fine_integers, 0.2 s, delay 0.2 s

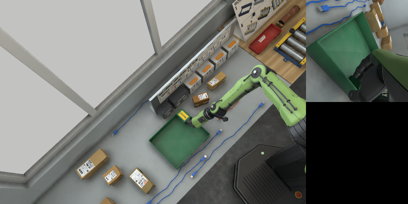R 276 -560 75, -1 -49 -87, 99 14 -9, 30, tips 15 24 124, 21 69 126, 4 69 125, -12 70 122. Base. Camera 533 -216 1621, -7 -36 -93, -82 56 -15
27619,-56028,7480,17853,21053,-5595,3005,1468,2428,12439,2101,6926,12565,403,6940,12512,-1245,6995,12177,0,0,0

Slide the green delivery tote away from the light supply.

28509,-56041,4193,17826,20689,-5061,2953,1480,2433,12398,2099,6941,12568,405,6936,12515,-1247,6992,12180,0,0,0
